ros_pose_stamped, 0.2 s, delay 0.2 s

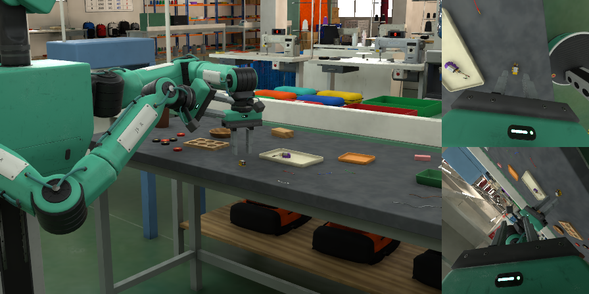R 419 386 200, 17 95 -26, -53 -14 -83, 36. L 363 521 46, 0 -1 -100, -48 -88 1, 33. Camera 1403 -721 458, -65 72 -24, 74 67 -1
right_pose: {position: {x: 0.4186, y: 0.3859, z: 0.2001}, orientation: {x: -0.746, y: 0.272, z: 0.106, w: 0.598}}
right_gripper: {position: 0.0363}
left_pose: {position: {x: 0.3633, y: 0.5213, z: 0.0463}, orientation: {x: 0.969, y: -0.247, z: 0.000, w: 0.004}}
left_gripper: {position: 0.0332}

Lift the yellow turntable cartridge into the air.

right_pose: {position: {x: 0.4186, y: 0.3860, z: 0.2000}, orientation: {x: -0.747, y: 0.272, z: 0.106, w: 0.598}}
left_pose: {position: {x: 0.3644, y: 0.5211, z: 0.0375}, orientation: {x: 0.971, y: -0.238, z: 0.000, w: 0.005}}
